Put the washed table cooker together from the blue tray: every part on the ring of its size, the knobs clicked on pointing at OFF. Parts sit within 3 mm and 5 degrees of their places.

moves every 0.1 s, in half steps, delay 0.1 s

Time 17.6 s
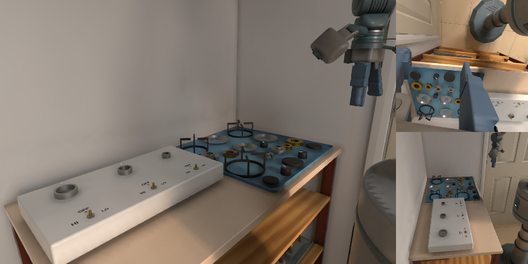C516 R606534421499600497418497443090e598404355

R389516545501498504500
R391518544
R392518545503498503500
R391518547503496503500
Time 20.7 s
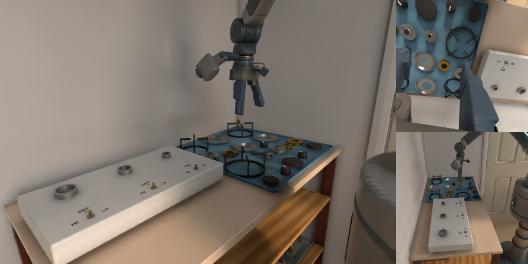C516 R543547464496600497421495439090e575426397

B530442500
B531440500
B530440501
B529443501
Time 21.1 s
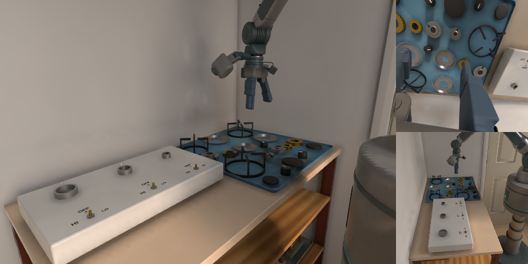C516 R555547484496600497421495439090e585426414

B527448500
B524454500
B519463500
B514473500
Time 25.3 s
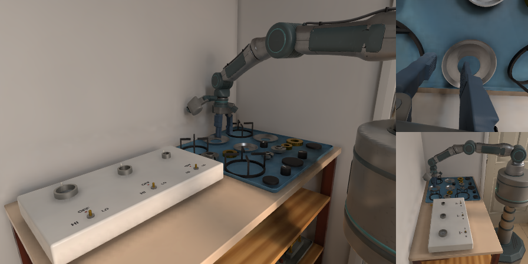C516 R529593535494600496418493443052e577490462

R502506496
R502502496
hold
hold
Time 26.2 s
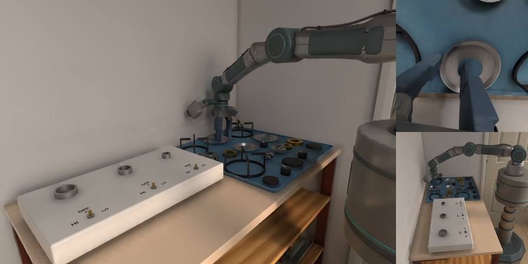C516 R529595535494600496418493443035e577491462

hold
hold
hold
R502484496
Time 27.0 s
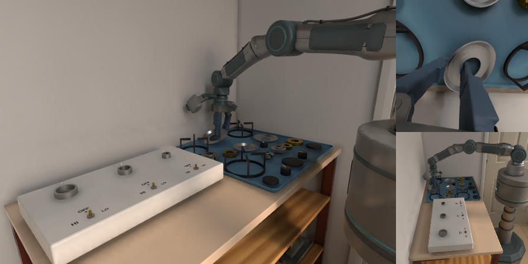C516 R527586534493600495418492443021e576484461

R464450470
R464458470
R467464470
R475450476
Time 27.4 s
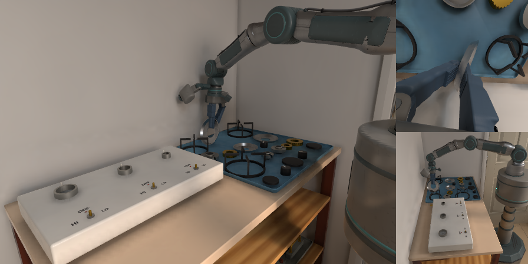C516 R520577529493600495418492443005e574477458

R481430479
R484422477500500503500
R477426469497500506500
R461440449494498508500
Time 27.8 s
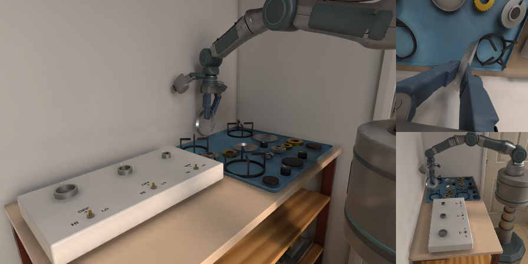C516 R515564524493600496418492443005e572468454

R444462424491496511500
R432482408488496514500
R427494404488496516500
R427500404488496516500
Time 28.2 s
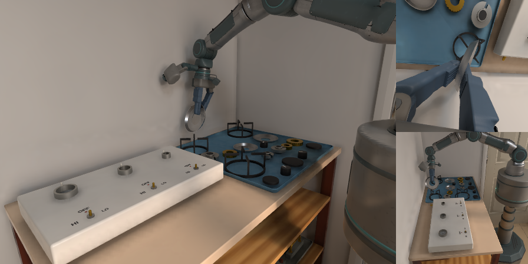C516 R501557506484598488421480442005e568457446

R426502402488496516500
R425500404488496516500
R426502402487496515500
R427502404487496515500
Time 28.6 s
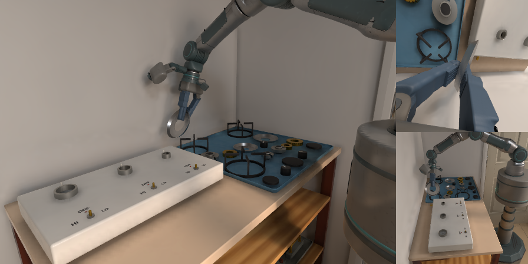C516 R487558489475595481425469442005e564454441

R427502404488496516500
R427500404487496518500
R427498404487496518500
R427500404487496515500
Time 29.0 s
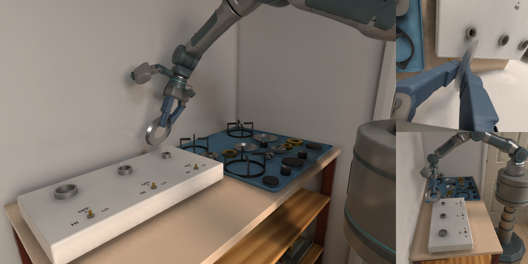C516 R469559466464589471432454443005e557454433

R427500404487496515500
R427500404487496515500
R427500404487496518500
R427500404487496518500
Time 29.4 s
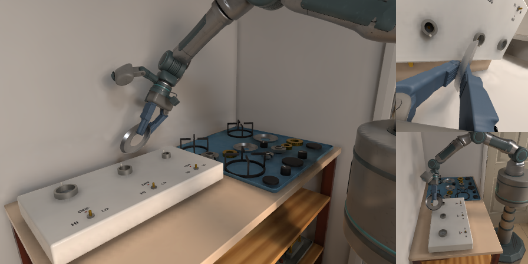C516 R455560449458583463437444446005e552456428

R429500405487496515500
R430500404487496515500
R429498402487496515500
R429498402485496516500
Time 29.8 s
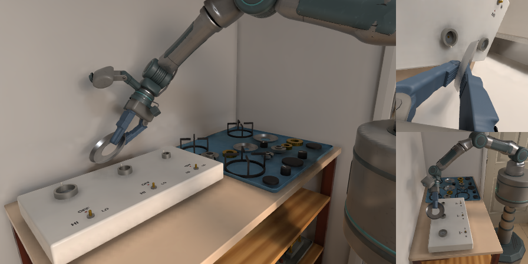C516 R438561426450573453446432451005e543464419

R429498405485496516500
R430498407487498515500
R434498411488498514500
R450498431490498512500
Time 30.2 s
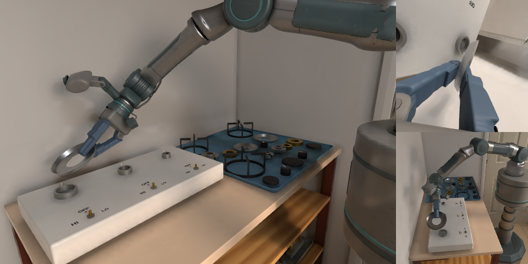C516 R424561409445564446454423456005e538471413

R469498455493498510500
R487494480
hold
hold
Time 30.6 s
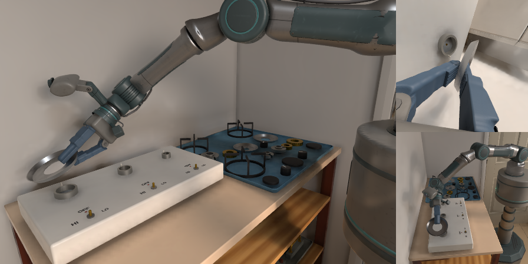C516 R418562401443559443458419458005e534478409

hold
hold
hold
R506496500
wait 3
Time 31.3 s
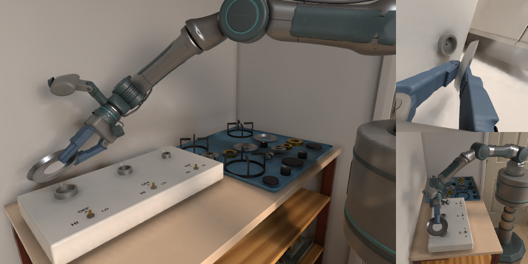C516 R418562401443559443458419458005e534478409

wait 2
R506496500499500501500
hold
R503496500
hold
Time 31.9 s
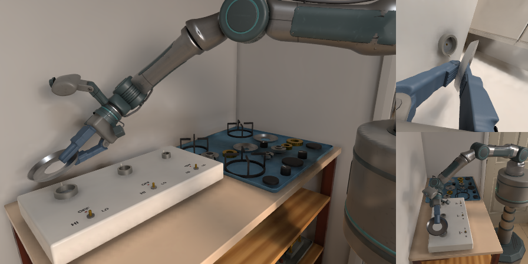C516 R418562401443559443458419459005e535478409

hold
hold
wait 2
R515498489
R525504483
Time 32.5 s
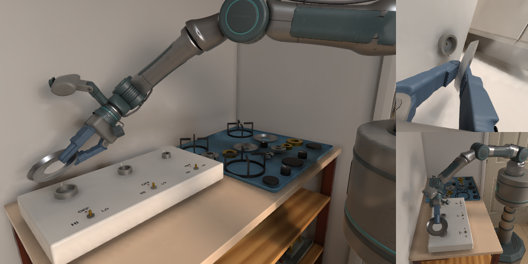C516 R419562401443559443458419459005e535477409

R532514476
R531524477
R520530484
R510532493
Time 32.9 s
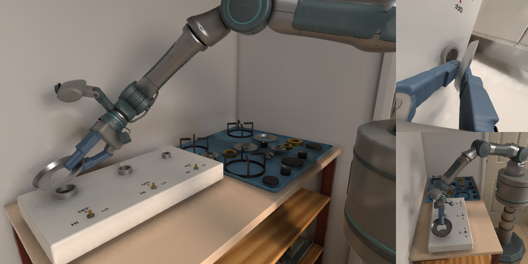C516 R424567397442558443458419459005e535473408

R504528499
R503520500
R504516499
R504512499
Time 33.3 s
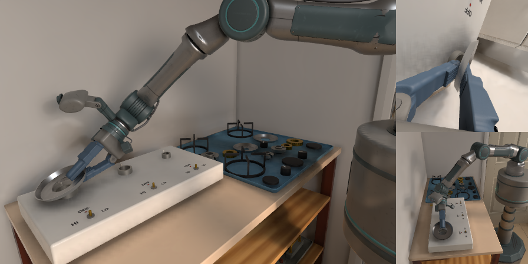C516 R424572396443559443458419459005e534478408

R503506500
hold
R504498499
hold
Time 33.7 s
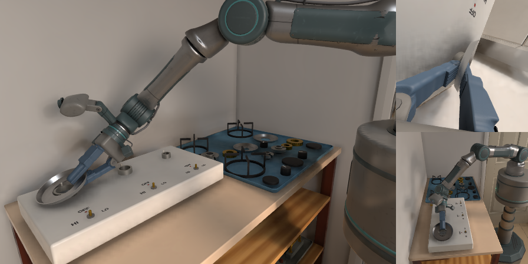C516 R424574397443559443458419459005e534479408

hold
hold
R504496499500500500510
R504496499500500500509
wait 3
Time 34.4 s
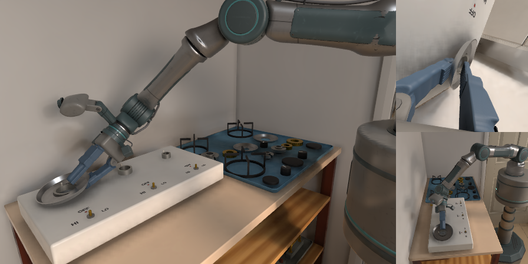C516 R424574396443559443458419459016e534479408

hold
R506496500
R510498505
R515500511
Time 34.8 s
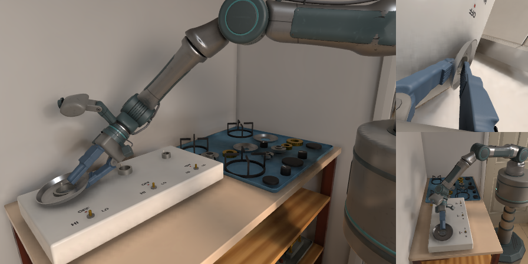C516 R424574397443559443458419459015e534478408

R521500516
R523496519
R525494521
R525494521
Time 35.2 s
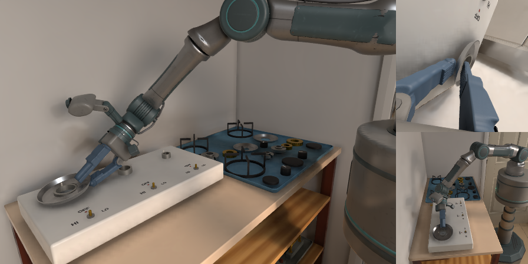C516 R428574400443559443458419459015e535477410

R525496521
R522490518
R518480513
R512478508
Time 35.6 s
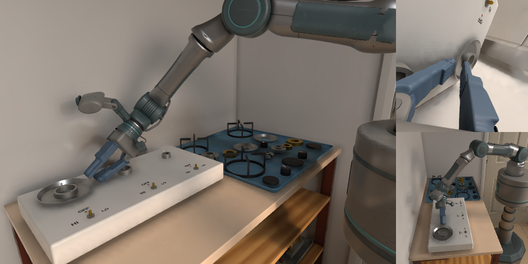C516 R432573405442559443458419459015e537473413

R508486503
hold
hold
hold
R504482499
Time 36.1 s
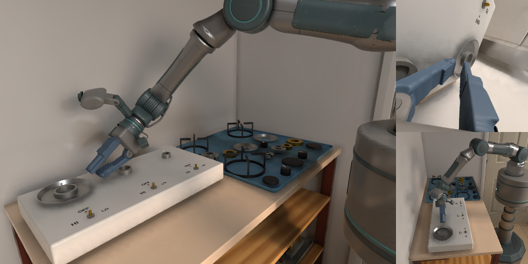C516 R433571405443559443458419459015e538472413

R504466499501500501537
R510446505503500500500
R516440512
R523450519503502497500
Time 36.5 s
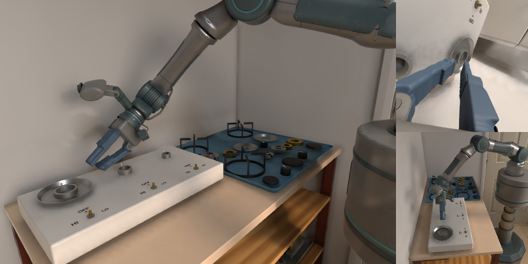C516 R434562406442559444458420458034e540464413

R532470523503504497500
R548484537505506493500
R567492555506508492500
R582496568507510490500
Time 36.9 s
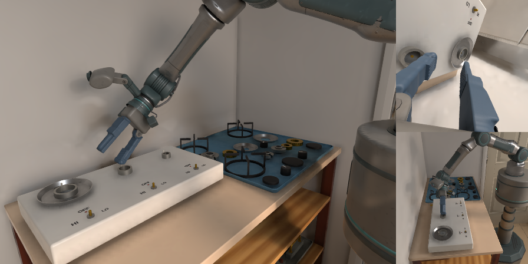C516 R443559414443563448453423457052e545455416

R589502570509510489500
R591504572510510488500
R590504574510512488500
R592506576510512488500
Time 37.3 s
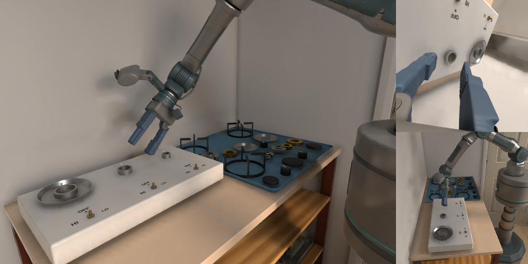C516 R461560430444571457444429457052e554445422

R592508576509512486500
R590512574509510486500
R590514574508510488500
R592516573508512488500
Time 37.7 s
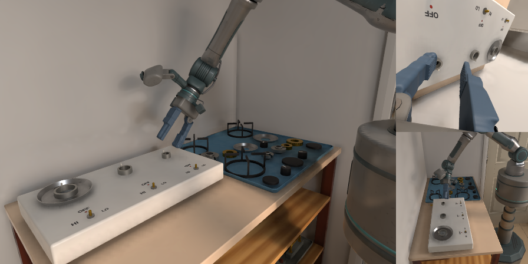C516 R480562445447578466435437458052e563440428

R592516573509512486500
R591516572509512486500
R589518573508512485500
R590518574506512486500
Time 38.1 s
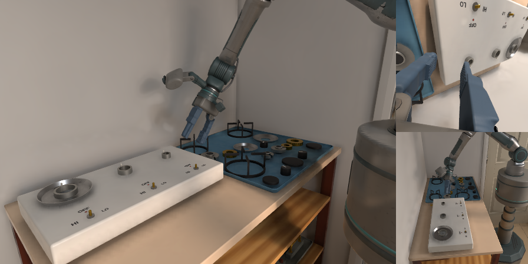C516 R498566461452584475426446461052e571437434

R590516574506510486500
R592516573506510486500
R592516573508512485500
R592516573508512485500
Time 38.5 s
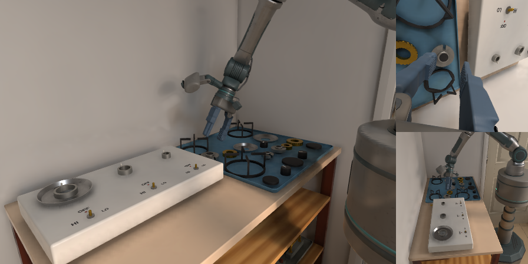C516 R517570476459589482418455465052e579437441

R591516572506512486500
R589516573506512486500
R589516573505512485500
R591516572505512485500
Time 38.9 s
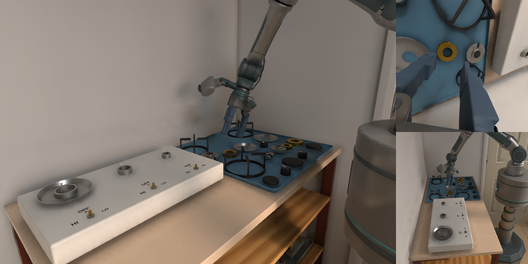C516 R535574492466593489411464471052e587439447

R592516570505512485500
R591514572505512485500
R591514572505510485500
R591516572505510485500
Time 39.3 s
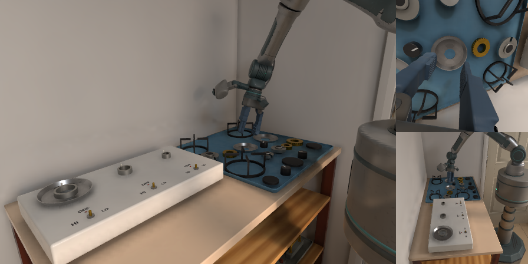C516 R554577507475597493406474478052e595442454

R589516570505512485500
R589516570505512485500
R589514570503512486500
R588514569503512486500
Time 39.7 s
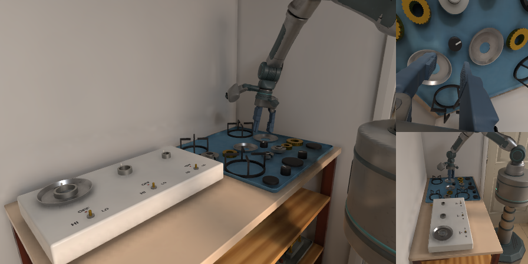C516 R573581522485599497402484485052e602448460

R581512564503510486500
R560510548503508489500
R541506530503506492500
R519500512
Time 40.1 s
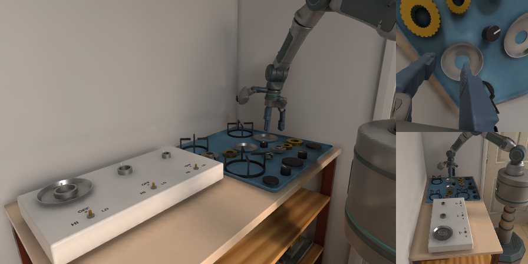C516 R586584533492600499401492491052e608455465

hold
hold
hold
hold
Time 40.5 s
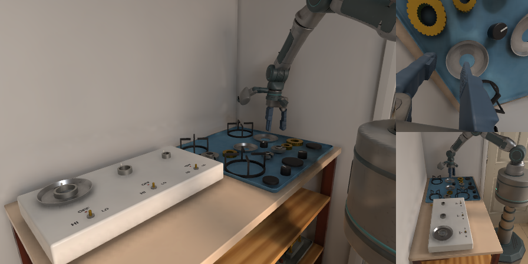C516 R587584534493600500401493491052e608455465

hold
R496498496
R495498494
hold
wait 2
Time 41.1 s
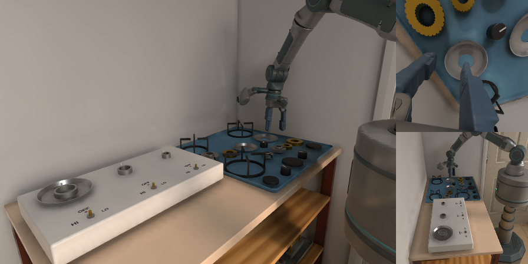C516 R587584533493600500401493491052e607455465

R497512497
R495528494499500499500
R495542494
R494542497
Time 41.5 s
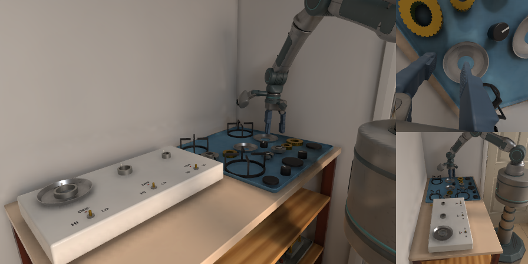C516 R586588533493600499401493491052e607457466

R497532497
R500518497501500501500
R500506497
R500502497
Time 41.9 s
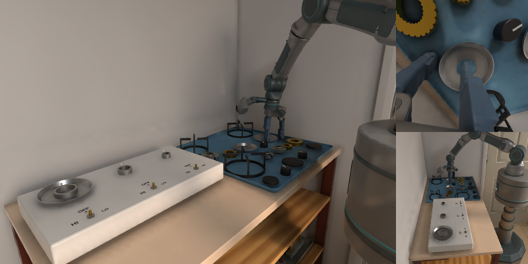C516 R586595533493600499401493491052e606462468

hold
R500500497500500500460
R500500497500500500460
R500500497500500500460
R500500497501500499463
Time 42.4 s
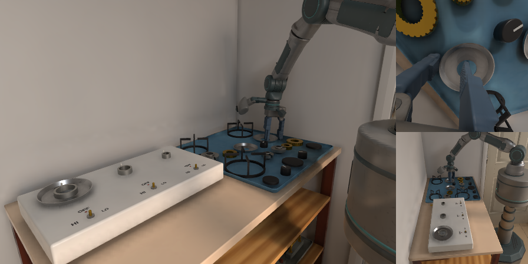C516 R586595533493600499401493491037e606463468

hold
hold
hold
hold
